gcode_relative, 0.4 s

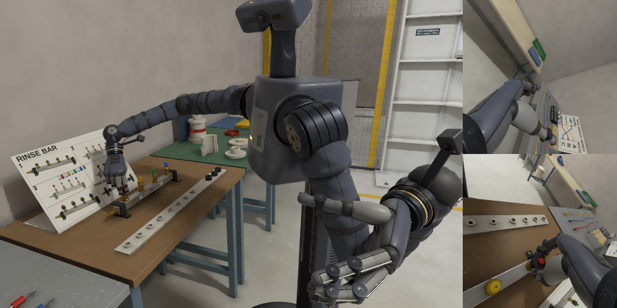R 546 -319 91, -2 -2 -100, -2 100 -2, 24, tips 15 26 124, 24 65 126, 6 65 125, -10 42 56, -22 42 51. L 221 495 362, 95 -30 5, -30 -90 33, 96, tips 15 12 123, 21 -106 124, 4 -106 125, -13 -107 122, -28 -104 102. Base. Camera 385 766 575, -22 -92 -33, -97 25 -3

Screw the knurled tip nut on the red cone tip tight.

T1 G91 G1 X0.3 Y0.4 Z1.0 A0.3 B0.2 C-7.8 S8.7
M100 (base) 0.1 0.0 0.0
